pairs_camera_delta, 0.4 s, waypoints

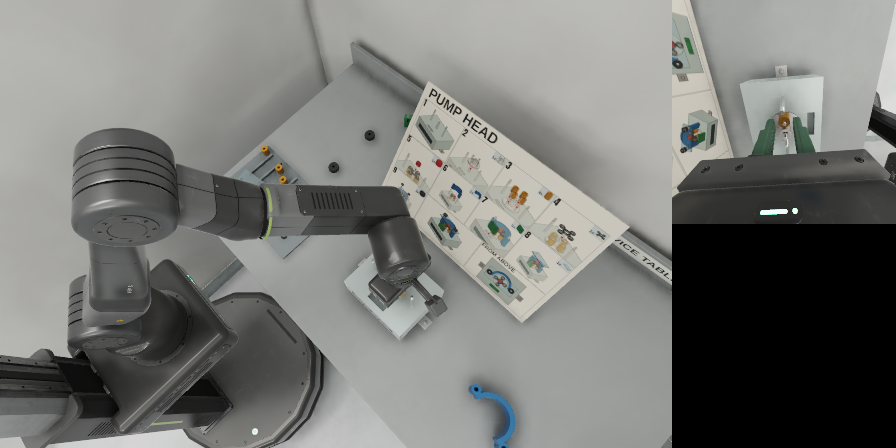R 126 124 843, 15 38 91, -72 68 -16, 25. Camera 941, -15 -38 -91

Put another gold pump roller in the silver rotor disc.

position x=-47 y=-54 z=-25 rotation rx=+0.0 ry=+0.1 rz=-0.1
